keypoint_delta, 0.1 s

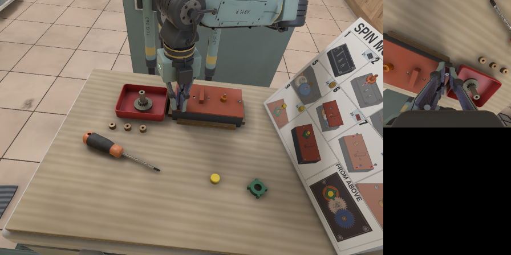R -5 435 434, 0 100 0, -94 0 -35, 8. Base. Camera 516, 5 78 63, 100 -7 0

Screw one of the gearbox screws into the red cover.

R497500500494499487506499513
